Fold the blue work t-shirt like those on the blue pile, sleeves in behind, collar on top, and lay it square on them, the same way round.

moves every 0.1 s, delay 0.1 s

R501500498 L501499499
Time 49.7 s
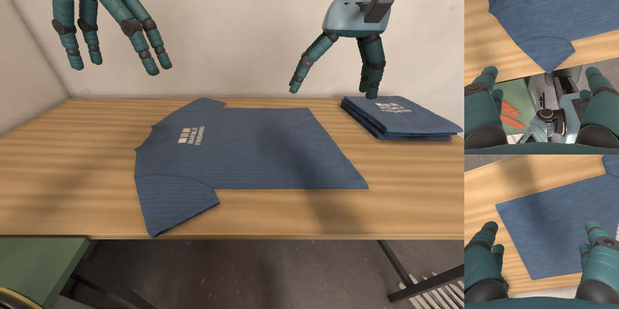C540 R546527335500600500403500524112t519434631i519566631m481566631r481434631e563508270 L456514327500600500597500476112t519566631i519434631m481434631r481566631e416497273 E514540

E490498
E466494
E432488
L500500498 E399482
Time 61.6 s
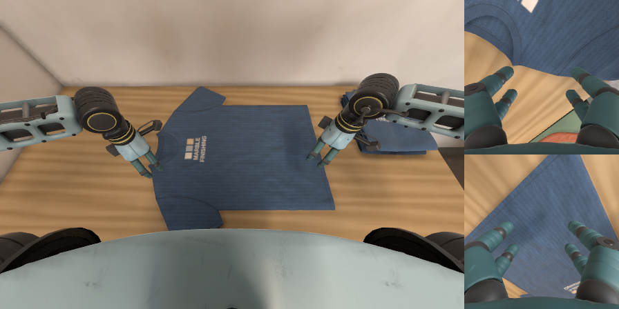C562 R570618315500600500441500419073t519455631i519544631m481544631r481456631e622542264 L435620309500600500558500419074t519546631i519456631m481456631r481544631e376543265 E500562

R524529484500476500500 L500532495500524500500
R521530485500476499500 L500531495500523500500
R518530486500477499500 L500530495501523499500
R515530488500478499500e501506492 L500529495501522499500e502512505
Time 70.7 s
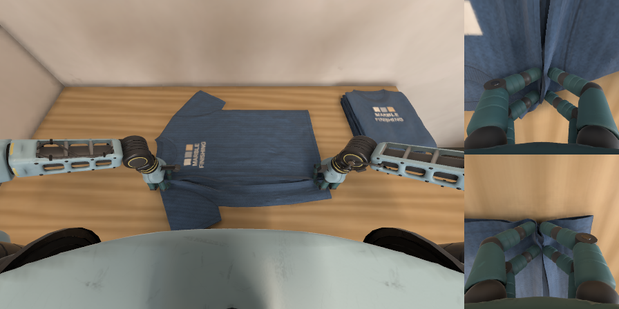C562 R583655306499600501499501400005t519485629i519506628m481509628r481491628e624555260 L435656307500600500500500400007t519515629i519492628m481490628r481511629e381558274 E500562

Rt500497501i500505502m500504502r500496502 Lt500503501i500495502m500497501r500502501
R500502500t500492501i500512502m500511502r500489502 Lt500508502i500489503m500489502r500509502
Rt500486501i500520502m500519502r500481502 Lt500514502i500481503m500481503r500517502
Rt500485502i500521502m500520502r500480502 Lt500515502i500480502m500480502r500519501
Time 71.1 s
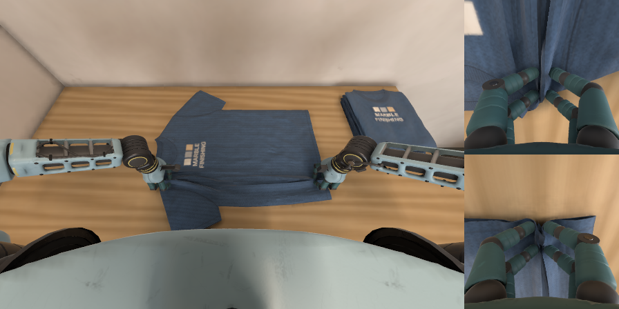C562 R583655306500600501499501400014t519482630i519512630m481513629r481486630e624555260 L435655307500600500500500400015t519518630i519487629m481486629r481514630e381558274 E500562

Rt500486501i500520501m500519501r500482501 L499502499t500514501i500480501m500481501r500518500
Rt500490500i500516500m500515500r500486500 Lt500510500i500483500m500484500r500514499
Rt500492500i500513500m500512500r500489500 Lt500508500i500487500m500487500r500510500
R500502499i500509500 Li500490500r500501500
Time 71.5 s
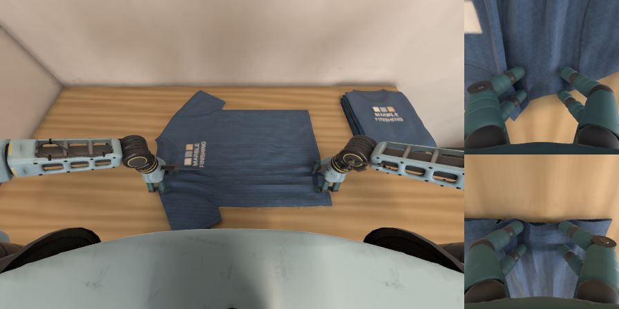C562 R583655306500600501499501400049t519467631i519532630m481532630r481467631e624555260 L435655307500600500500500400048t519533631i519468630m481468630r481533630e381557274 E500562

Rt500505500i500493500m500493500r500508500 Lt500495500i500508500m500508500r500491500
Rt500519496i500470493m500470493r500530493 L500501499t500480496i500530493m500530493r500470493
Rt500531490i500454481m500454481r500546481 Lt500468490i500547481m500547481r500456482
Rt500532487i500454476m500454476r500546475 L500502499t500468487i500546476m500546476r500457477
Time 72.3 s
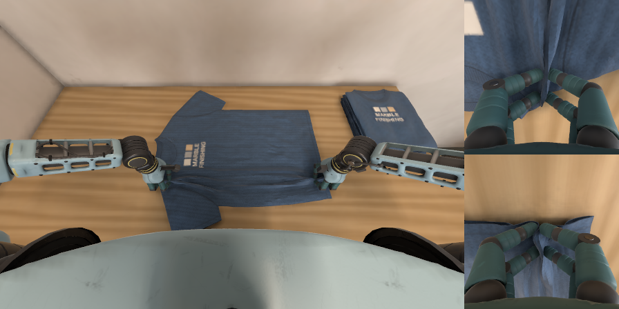C562 R583656306500600500499500400001t519488627i519505624m481508626r481492626e623555260 L435656306500600500500500400001t519511627i519494625m481492626r481510626e381558274 E500562

Rt500501501i500502502m500499501r500501501 L500502499t500500501i500499502m500501501r500498501
Rt500499502i500503503m500501502r500499502 Lt500501501i500498502m500500501r500500501
Rt500498502i500504503m500502502r500498502 L499502499t500502502i500497503m500498502r500501502
R500503499i500504503m500503502r500497502 Li500496502m500497502r500502501
R500503499t500497502i500504502m500504502r500497502 Lt500503502i500495502m500497502r500503501
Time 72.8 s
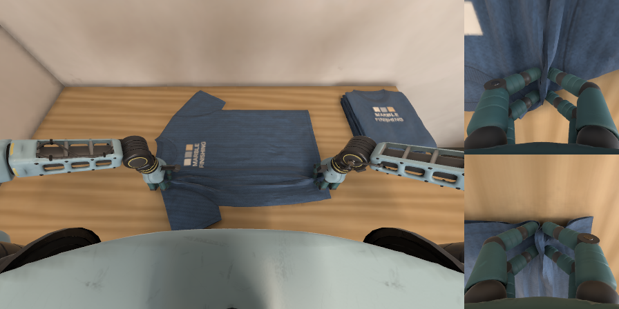C562 R583656306500600501499501400005t519488629i519509628m481510628r481490628e624555260 L435656307500600500500500400004t519512629i519492628m481491628r481512629e381558274 E500562

Rt500493502i500508502m500508502r500493502 Lt500506502i500492502m500492502r500506501
R500502499t500489502i500513502m500512502r500488502 Lt500510502i500487502m500488502r500510502
Rt500488502i500514502m500513502r500487502 L500502500t500511502i500487502m500486502r500510502
Rt500489502i500513502m500512502r500487502 Lt500511502i500487502m500487502r500510502
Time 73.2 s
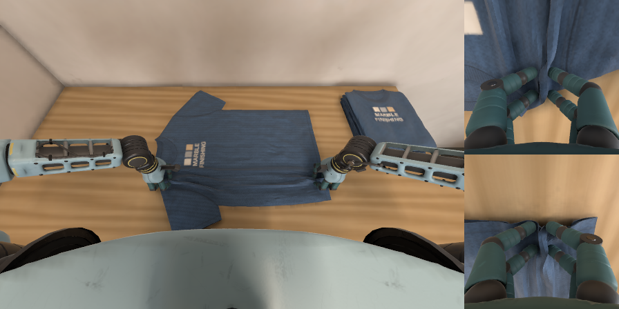C562 R583655306500600501499501400016t519483630i519515630m481516630r481484630e624555261 L435655307500600500500500400016t519517630i519485630m481485629r481518630e381558274 E500562

Rt500491501i500511501m500510501r500490501 Lt500509502i500489502m500489502r500508501
R500502500t500493501i500509501m500508501r500491501 Lt500508501i500491502m500490502r500507501
Rt500494501i500507501m500507501 L499502499i500493501r500505500
Rt500503500i500494499m500494499r500506499 Lt500497499i500504499m500504499r500494498
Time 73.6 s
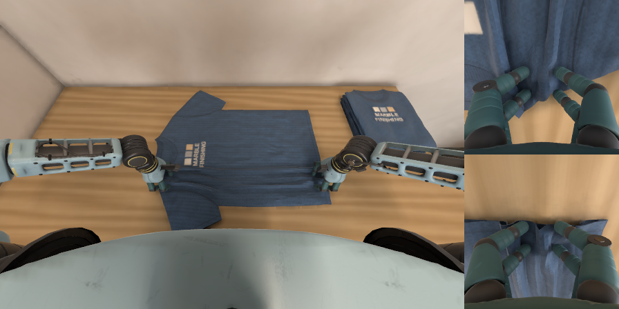C562 R583655306500600501499501400034t519475631i519525631m481525630r481475631e624555260 L435655307500600500500500400033t519525631i519476631m481476631r481526631e381558274 E500562

Rt500517495i500474491m500475491r500526491 Lt500485496i500520494m500520494r500478493
R500502499t500528488i500459479m500459479r500542479 L500502500t500474490i500536484m500535484r500463483
Rt500529485i500459474m500459474r500541473 Lt500471485i500541474m500541474r500459474
Rt500519491i500475484m500472483r500528482 L500500499t500479490i500529482m500529482r500471482
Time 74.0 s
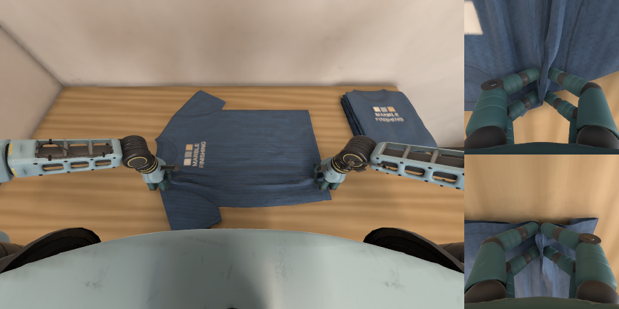C562 R583656306500600500499500400001t519489626i519506625m481508626r481492626e623555260 L435656307500600500500500400001t519511627i519493626m481491626r481509626e381558273 E500562

R500500498t500513495i500482491m500479489r500521489 L500500498t500486495i500519490m500522489r500478489
R500501499t500507499i500490497m500487495r500513495 L499501498t500492499i500511496m500514495r500486495
Rt500503500i500495499m500493498r500507498 L500502499t500496500i500506499m500508498r500492498
Rt500501501i500499501m500496500r500504500 Lt500498501i500503500m500505499r500495499
R500502499t500500501i500501502m500499501r500501501 Lt500500501i500501501m500503500r500497500
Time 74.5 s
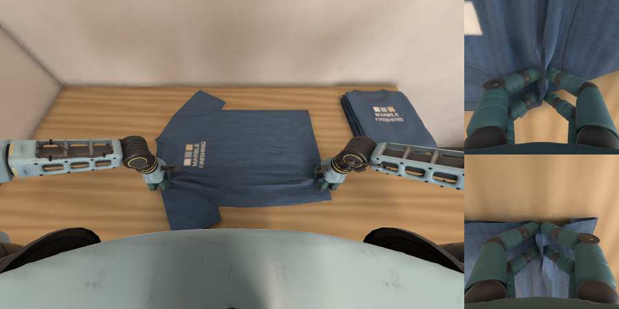C562 R583656306500600500499500400001t519489628i519507626m481508627r481491627e624555260 L435656307500600500500500400002t519510628i519492627m481491628r481509628e381558274 E500562

Rt500499501i500503502m500501501r500500501 Lt500501501i500499501m500501501r500499501
Rt500498501i500503502m500502501r500499501 Li500499501m500500501r500500501
Rm500502501r500498501 Lt500502501i500499501m500499501r500500501
Rt500497502i500505502m500504502r500496502 Lt500503502i500496502m500496502r500502501
Ri500501501m500501501r500499501 Lt500504502i500495502m500495502r500504501
R500502500t500504499i500492497m500492497r500508497 L499502499i500495503m500494503r500504502
Rt500509496i500483492m500484493r500517492 Lt500504502i500495503r500504502
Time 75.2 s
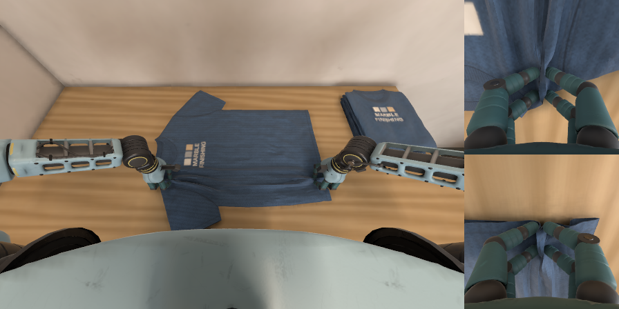C562 R583656306500600501499501400005t519489629i519510629m481510629r481490629e624555260 L435655307500600500500500400006t519511630i519489629m481490629r481512630e381558274 E500562

R500502500t500509496i500484493 L499502500t500505503i500495503m500494503
Rt500516492i500475485m500475485r500526484 Lt500497501i500502501m500502501r500496500
Rt500524485i500465473m500464473r500536472 Lt500496500i500504500m500503501r500495500
Rt500525484i500464471m500464471r500537470 L499502499t500494500i500505500m500504501r500494500
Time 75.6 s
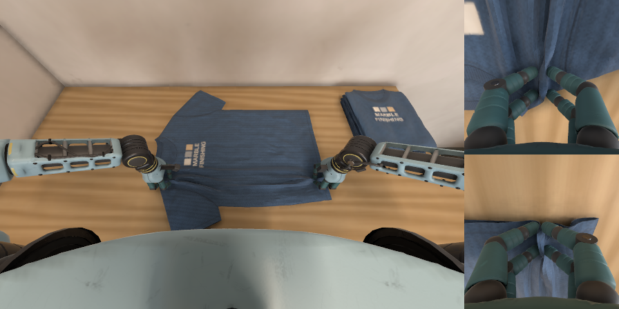C562 R583656306500600500499500400001t519490628i519507628m481508628r481492628e623555260 L435655307500600500500500400009t519513631i519488631m481488631r481514631e381558274 E500562

Rm500463471 Lt500495500i500505500m500504500r500495500
Lt500495500i500505500m500505500r500494500
Lt500494499i500506499m500506499r500493499
Lt500499499i500502499m500504499r500493499
L500502499m500502499r500492499
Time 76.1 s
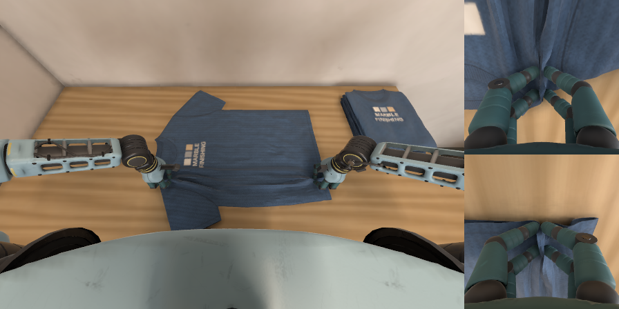C562 R583656306500600500499500400000t518490628i519507628m481508628r481492628e623555260 L435655307500600500500500400002t519508632i519490632m481490632r481509633e381557274 E500562

Lt500486493i500521490m500520490r500479489
Lt500474485i500536476m500536476r500464474
Lt500467477i500545461m500546461r500456459
R500502499
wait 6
R500499499 L499499499
R500496499 L499496499
R500490499 L499490499
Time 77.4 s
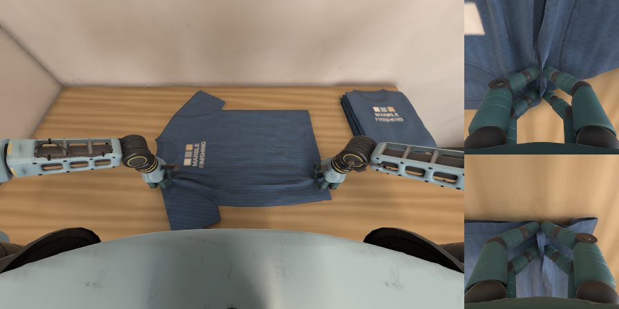C562 R583655306500600500499500400000t518490628i519507628m481508628r481492628e624555260 L435655307500600500500500400000t519507631i519491632m481490632r481507633e381557274 E500562

R500484499 L499485499
R500478499 L499479499
R500474499 L499475499
R500471499 L500471499
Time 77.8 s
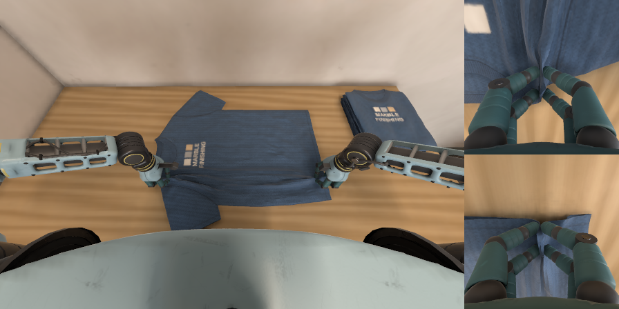C562 R583651306500600500499500400000t518490628i519507628m481508628r481492628e624554257 L435650306500600500500500400000t519507631i519491632m481490632r481507633e379556271 E500562

R500468500 L499469499
R500466500 L499467499
R500465499499499499500 L499466499500501500500
R501464499 L499466499
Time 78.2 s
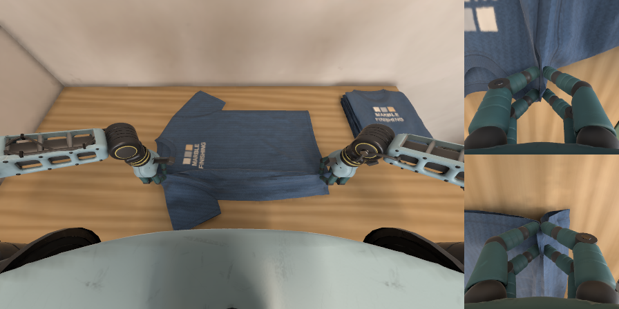C562 R583641306500600501499501400000t518490628i519507628m481508628r481492628e625552252 L434641307500600500500500400000t519507631i519491632m481490632r481507633e377554268 E500562

R501465499 L499466499
R501467500 L499468499
R500469499 L499469499
R500472500 L499473499
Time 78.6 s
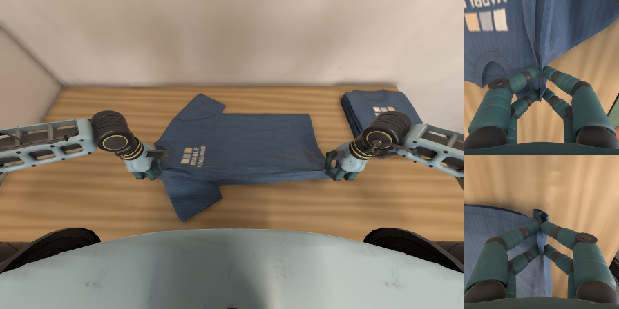C562 R583631306501600500500500400000t518490628i519507628m481508628r481492628e626551248 L434631307500600500499500400000t519507631i519491632m481490632r481507633e376551264 E500562

R500476499 L499476499
R500480499 L500482499
R500485499 L500486500
R500490499 L500491499
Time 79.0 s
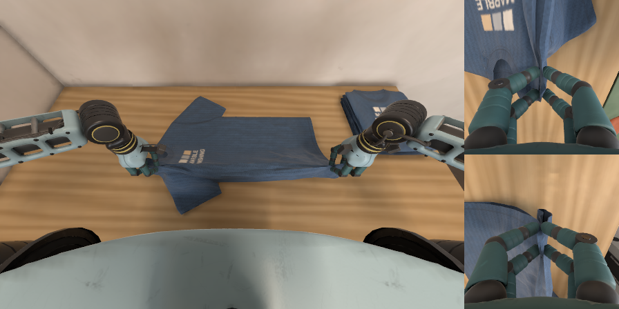C562 R583624306501600500500500400000t518490628i519507628m481508628r481492628e626551246 L434624307500600500499500400000t519507631i519491632m481490632r481507633e375550262 E500562

hold
hold
hold
hold
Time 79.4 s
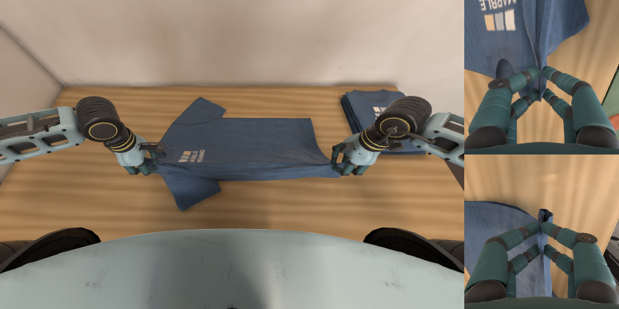C562 R583622306501600500500500400000t518490628i519507628m481508628r481492628e627550245 L434622307500600500499500400000t519507631i519491632m481490632r481507633e375549262 E500562

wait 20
Re500500501
Re500500500
Re500500500
Re500500500
R500498499e500499500 L499498499
R500494499e500499499 L499494499
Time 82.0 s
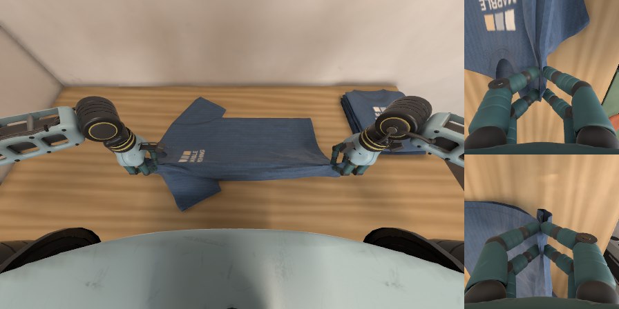C562 R583622306501600500500500400000t518490628i519507628m481508628r481492628e627550245 L434622307500600500499500400000t519507631i519491632m481490632r481507633e375549262 E500562

R500490499501501500500e501499497 L499490499501500500500
R500486499e501498495 L500486499
R500483499e501498494 L500482499502500500500
R500480499501500500500e501497494 L499479499
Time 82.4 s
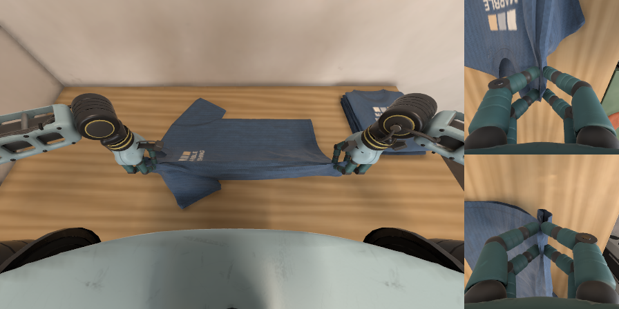C562 R583619306500600500499500400000t518490628i519507628m481508628r481492628e627550245 L434619307500600501499501400000t519507631i519491632m481490632r481507633e375549261 E500562

R501477499502500500500 L499477499502500500500
R501474499 L499474499502500500500
R501472499502500500500 L499472499502500500500
R500469498502500500500 L499470498502500500500
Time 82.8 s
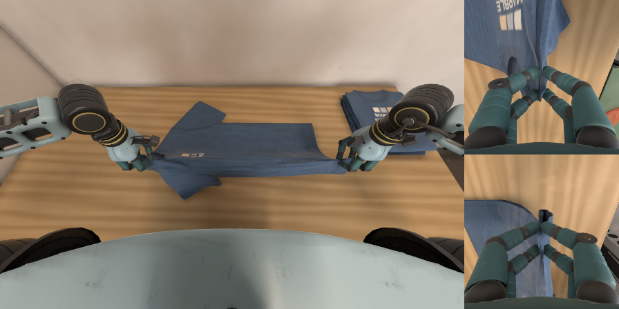C562 R584613306500600502499502400000t518490628i519507628m481508628r481492628e627550243 L434613307500600503499503400000t519507631i519491632m481490632r481507633e374548259 E500562

R500467498502500500500 L499468498502499500500
R500465498502500500500 L499466498502500500500
R501463498503500500500 L500463498503500500500
R501462497503500500500 L499462497503500500500
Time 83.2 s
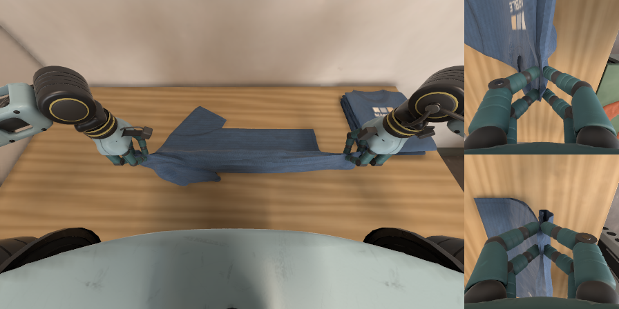C562 R584603306500600505499505400000t518490628i519506628m481508628r481492628e627550241 L434603307500600505499505400000t519507631i519491632m481490632r481507632e373547257 E500562

R501460497503500500500 L499460497503500500500
R501459496503500500500 L499459496503500500500
R501458496503500500500 L499458496503500500500
R501457495503500500500 L499457496503500500500
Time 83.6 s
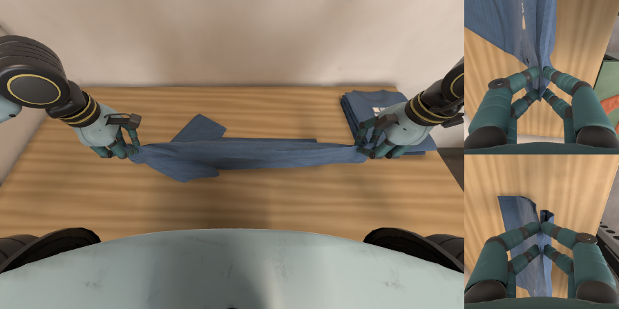C562 R584591306500600508499508400000t518490628i519506628m481508628r481492628e627549239 L434591306501600508499508400000t519507631i519491632m481490632r481507632e373545255 E500562

R501456495503500500500 L499456495503500500500
R500455495503500500500 L499456495503500500500
R500455494503500500500 L499455494503500501500
R500455494504500500500e499482499 L499455494504500501500
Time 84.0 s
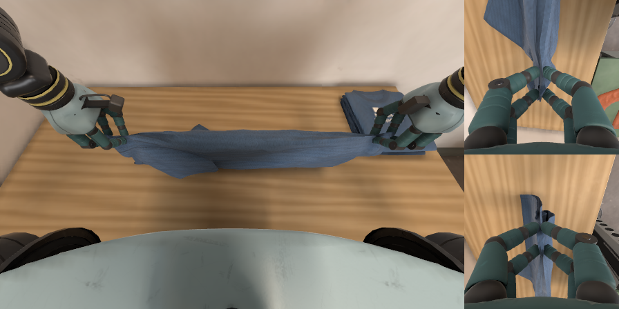C562 R584578305500599511499511401000t518490628i519506628m481508628r481492629e627548240 L433578305501599512499512401000t519507631i519491632m481490632r481507632e373543255 E500562

R501456493e498473494 L500455493
R501456492503500500500e498464489 L500456492504500500500e504487502
R501457492503500500500e489440471 L500457492e503489504
R500456492504500500500e463403443 L499458492503499500500e505493505
